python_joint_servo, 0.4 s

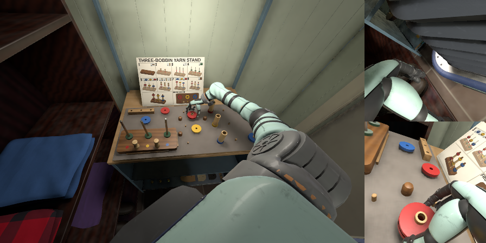R joints 23 57 -18 65 123 -76 -19, 470 -419 862, -18 32 -93, 87 49 0, 37, tips 13 4 105, 13 70 105, 5 37 55. L joints -16 15 -32 43 -36 3 38, 39 246 467, -25 13 -96, -85 44 28, 81, tips 13 10 103, 18 -89 104, 3 -90 105. Torso joints 310. Base. Head -36 48. Camera 86 -48 1435, 50 -39 -77, -58 -81 3
right.servo_j([0.408, 0.997, -0.308, 1.127, 2.144, -1.322, -0.331])
right.gripper.move(0.037)
right.move_thumb(0.013, 0.004, 0.105)
right.move_index(0.013, 0.070, 0.105)
right.move_middle(0.005, 0.037, 0.055)
left.servo_j([-0.281, 0.253, -0.558, 0.743, -0.636, 0.050, 0.669])
left.gripper.move(0.081)
left.move_thumb(0.013, 0.010, 0.103)
left.move_index(0.018, -0.089, 0.104)
left.move_middle(0.003, -0.090, 0.105)
torso.move(0.310)
base.move(0.000, 0.000, 0.000)
head.move(-0.621, 0.836)

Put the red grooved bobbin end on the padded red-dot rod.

right.servo_j([0.346, 1.117, -0.362, 1.547, 1.885, -1.045, 0.155])
right.gripper.move(0.022)
right.move_thumb(0.013, 0.017, 0.104)
right.move_index(0.013, 0.057, 0.104)
right.move_middle(0.005, 0.038, 0.053)
